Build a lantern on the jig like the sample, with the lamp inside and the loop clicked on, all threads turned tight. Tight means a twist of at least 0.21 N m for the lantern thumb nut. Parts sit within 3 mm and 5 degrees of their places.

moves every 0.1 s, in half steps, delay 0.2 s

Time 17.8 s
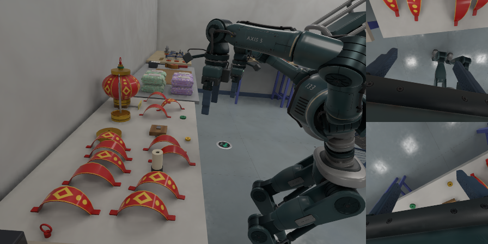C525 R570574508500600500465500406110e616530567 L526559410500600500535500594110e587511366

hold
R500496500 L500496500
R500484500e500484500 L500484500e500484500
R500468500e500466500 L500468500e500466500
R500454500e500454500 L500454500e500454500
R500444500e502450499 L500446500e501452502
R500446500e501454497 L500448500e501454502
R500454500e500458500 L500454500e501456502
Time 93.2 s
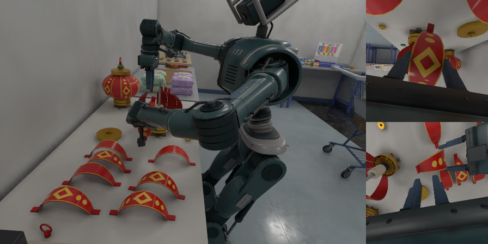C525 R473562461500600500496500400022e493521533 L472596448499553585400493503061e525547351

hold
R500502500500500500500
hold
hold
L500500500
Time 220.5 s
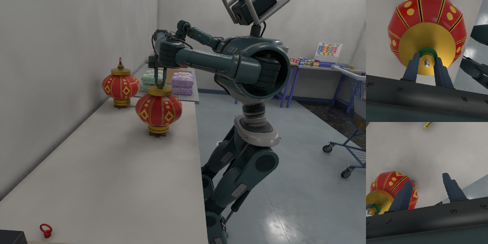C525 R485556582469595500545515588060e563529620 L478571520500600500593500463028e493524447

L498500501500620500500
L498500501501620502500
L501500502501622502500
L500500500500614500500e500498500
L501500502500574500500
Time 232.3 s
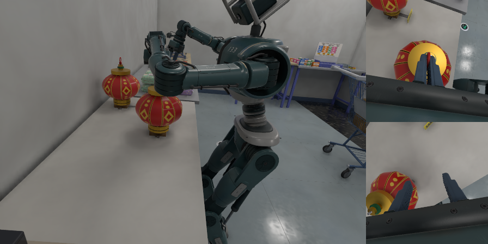C525 R485556582469595500545515588060e563528620 L477553517498568573600501502004e494535406

L508530518503504501500
L502526508
hold
hold
hold
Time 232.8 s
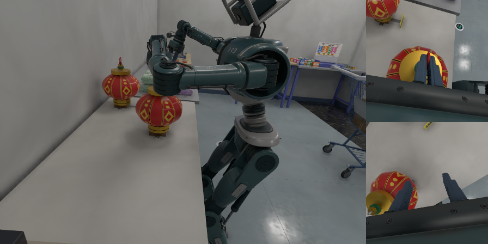C525 R485555582469595500545515588060e563529620 L479557522501567575600501498004e493537409

L499508498498500501500
L499514498
L499516498
L499514498
L500514500
L500514500
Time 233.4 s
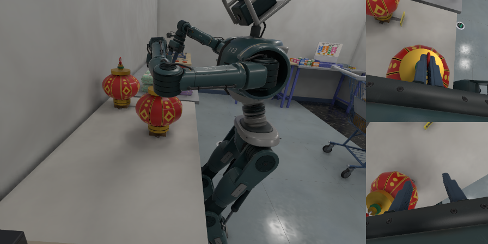C525 R485556582469595500545515588060e563529620 L478560522501567574600502497004e493538409

L500510500
L500506500497500499500
hold
hold
L500504500
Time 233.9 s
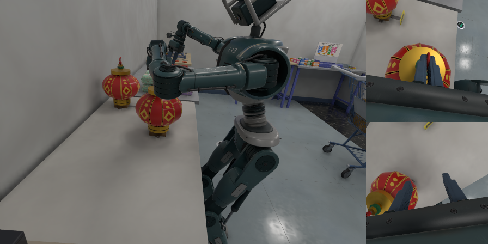C525 R485556582469595500545515588060e563529620 L479562522501568573600502497004e493539409

L500508500
L499514503
L500518504500500500500
L499526507
L499530507
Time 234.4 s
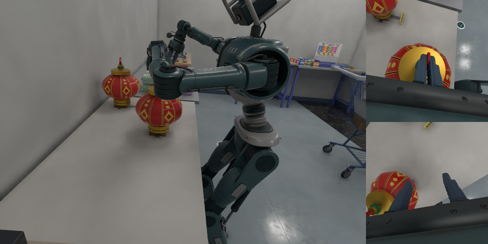C525 R485555582468595500545515588060e563529620 L479562522501567574600502497004e494540409

L499532507
hold
hold
L500520500
L501508497
L500502500
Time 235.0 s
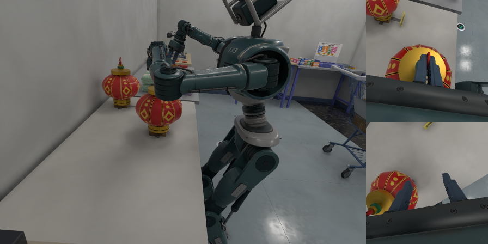C525 R485555582468595500545515588060e563529620 L479562522500566575600502498004e494541409

L501496497
hold
hold
hold
L500496500
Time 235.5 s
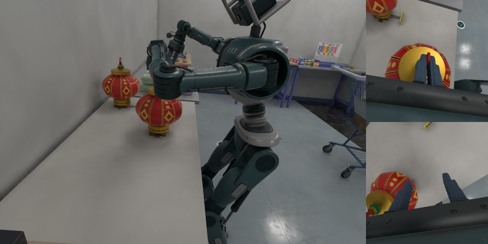C525 R485556582469595500545515588060e563529620 L479562522501568574600502497004e493540409

L500492500
hold
hold
hold
L500492500
L500486500
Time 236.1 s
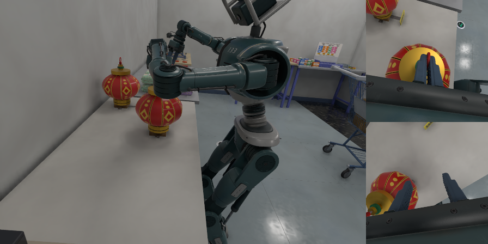C525 R485555582469595500545515588060e563529620 L479561522501568574600502497004e493539409

L500488500
hold
hold
L500504500
L500508500
L500514500
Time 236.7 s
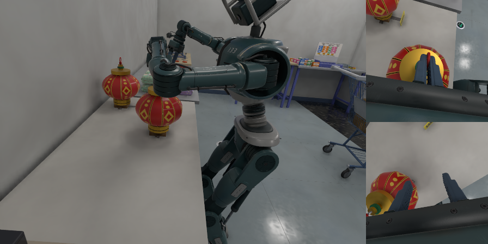C525 R485556582469595500545515588060e563529620 L479559522501568574600502497004e493538409

L500516500
hold
L500504500
hold
hold
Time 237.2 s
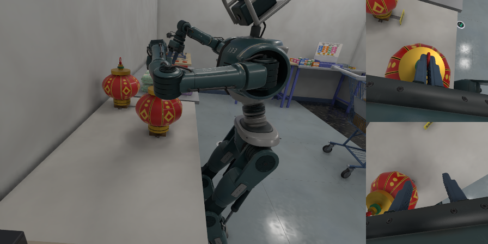C525 R485556582469595500545515588060e563529620 L479562522501568574600502497004e493540409

L499504498e501496497
L500510500e501498497
L500516504
L501520506
L500528509
L500534509
L499536507
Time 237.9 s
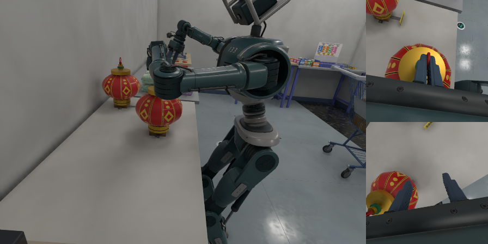C525 R485555582468595500545515588060e563528620 L479562522500566575600502498004e494540409

hold
hold
L500522500
L501510497
L499502498
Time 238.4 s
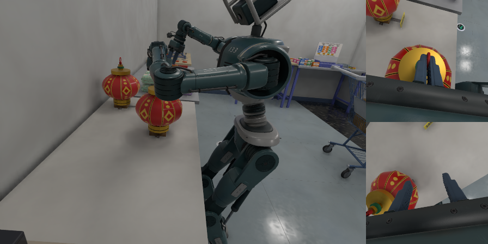C525 R485555582468595500545515588060e563529620 L479562522500566575600503498004e494540409

L501498497
L501496497
hold
L500498500
hold
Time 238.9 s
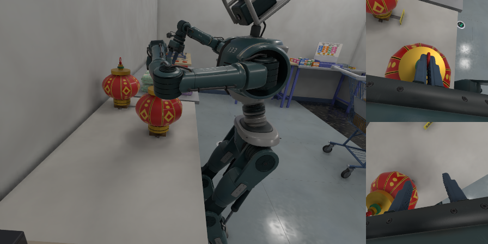C525 R485555582469595500545515588060e563529620 L479562522501568574600502497004e493540409

hold
hold
L500496500
L500494500
L500494500
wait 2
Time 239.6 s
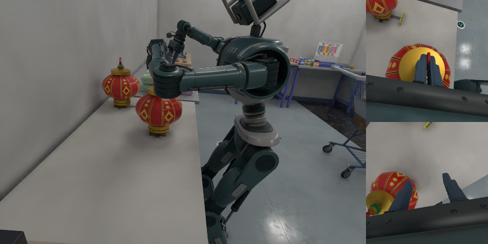C525 R485555582469595500545515588060e563529620 L479561522501568574600502497004e493539409

hold
L500492500
L500486500
L500488500
hold
hold
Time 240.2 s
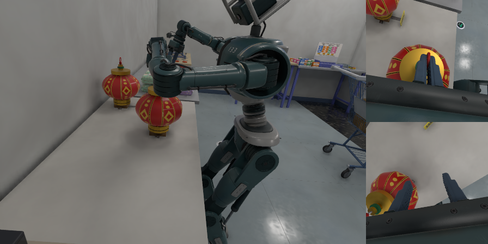C525 R485556582469595500545515588060e563529620 L479559522501568574600502497004e493538409

L500500500
hold
L500504500
L500508500
L500514500
L500516500
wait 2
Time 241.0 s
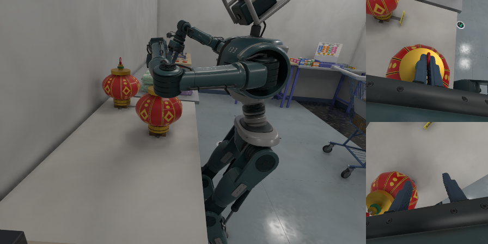C525 R485556582469595500545515588060e563529620 L479561522501568574600501497004e493539409

L500500500
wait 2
L500504500
L500510500
L500516504
L501522506
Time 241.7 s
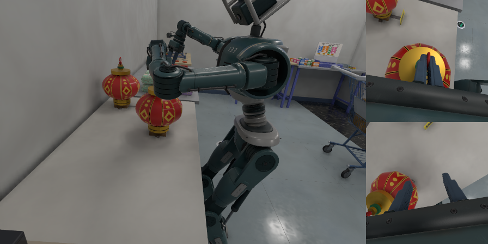C525 R485556582469595500545515588060e563529620 L479562522501568574600502497004e494540409

L500530509
L500536509
L500538509
hold
hold
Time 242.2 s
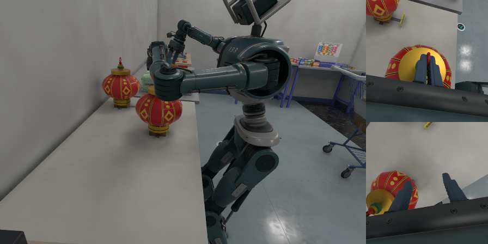C525 R485555582468595500545515588060e563528620 L479563523500566575600503498004e494541409

L501524502
L501510497e499490498
L501504497
L501498497
L502496499
hold
